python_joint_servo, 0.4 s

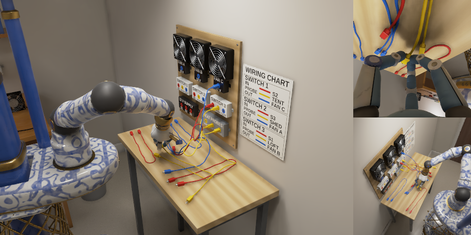R joints 66 59 73 126 -45 43 -155, 413 53 51, -3 45 -89, -99 -13 -3, 5, tips 0 -22 145, 3 1 145, -6 1 147. Torso joints 507. Base. Camera 179 -1123 771, 23 87 -44, 96 -28 -4
arm.servo_j([1.149, 1.034, 1.266, 2.193, -0.783, 0.753, -2.711])
arm.gripper.move(0.005)
arm.move_thumb(0.000, -0.022, 0.145)
arm.move_index(0.003, 0.001, 0.145)
arm.move_middle(-0.006, 0.001, 0.147)
torso.move(0.507)
base.move(0.000, 0.000, 0.000)

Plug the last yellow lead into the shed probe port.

arm.servo_j([1.296, 0.870, 1.340, 2.330, -0.700, 0.601, -2.477])
arm.gripper.move(0.024)
arm.move_thumb(0.000, -0.002, 0.134)
arm.move_index(-0.025, -0.014, 0.121)
arm.move_middle(0.025, -0.015, 0.119)
